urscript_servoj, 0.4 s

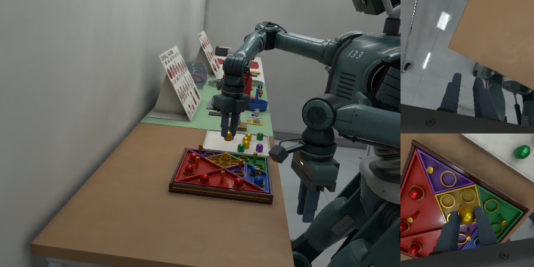R joints 99 29 -108 106 -86 76 -58, 421 -88 113, 0 -1 -100, -73 -68 0, 24. L joints 105 108 -109 138 -96 91 -136, 244 395 122, 0 0 -100, 24 -97 0, 20. Torso joints 381. Base. Camera 401 1148 517, 8 -94 -32, -99 -11 8
servoj([1.7350, 0.5046, -1.8766, 1.8502, -1.4943, 1.3226, -1.0111]) # right
rq_move(199) # right
servoj([1.8308, 1.8867, -1.8949, 2.4024, -1.6761, 1.5809, -2.3735]) # left
rq_move(208) # left
set_torso([0.381])
set_base([0.000, 0.000, 0.0000])

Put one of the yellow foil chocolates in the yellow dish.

servoj([1.6382, 0.3121, -1.8866, 1.7156, -1.5514, 1.2731, -0.9346]) # right
rq_move(205) # right
servoj([1.8310, 1.8870, -1.8949, 2.4037, -1.6761, 1.5807, -2.3725]) # left
